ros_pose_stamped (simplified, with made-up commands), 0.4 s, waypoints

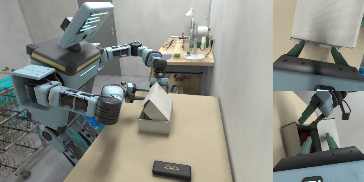R 454 90 971, 87 42 -25, 28 -1 96, 49. L 519 168 914, -1 -42 -91, -100 2 0, 90. Base. Camera 663 -791 1452, -26 86 -45, 97 25 -8
right_pose: {position: {x: 0.4541, y: 0.0898, z: 0.9706}, orientation: {x: 0.464, y: 0.641, z: 0.537, w: 0.292}}
right_gripper: {position: 0.0487}
left_pose: {position: {x: 0.5187, y: 0.1682, z: 0.9135}, orientation: {x: 0.685, y: -0.696, z: 0.152, w: 0.154}}
left_gripper: {position: 0.0903}
base: {forward: 0.0000, left: 0.0000, turn_left: 0.000}

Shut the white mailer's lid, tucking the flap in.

right_pose: {position: {x: 0.4448, y: 0.0913, z: 0.9587}, orientation: {x: 0.555, y: 0.672, z: 0.443, w: 0.210}}
right_gripper: {position: 0.0483}
left_pose: {position: {x: 0.5176, y: 0.1692, z: 0.8929}, orientation: {x: 0.686, y: -0.699, z: 0.141, w: 0.147}}
left_gripper: {position: 0.0898}
base: {forward: -0.0001, left: 0.0000, turn_left: 0.000}
